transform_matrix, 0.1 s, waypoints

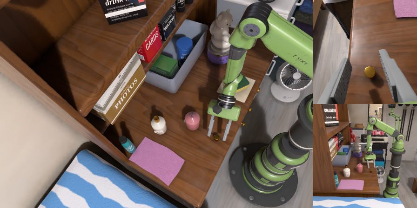R 287 193 817, -13 75 -64, 98 17 0, 48. Camera 200 503 1681, 38 -33 -87, -84 -52 -17
matrix: -0.115 0.985 -0.130 0.287 0.634 0.174 0.754 0.193 0.765 0.004 -0.644 0.817; gripper: 0.048

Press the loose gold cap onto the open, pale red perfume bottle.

matrix: -0.108 0.987 -0.123 0.287 0.633 0.164 0.757 0.192 0.767 0.005 -0.642 0.779
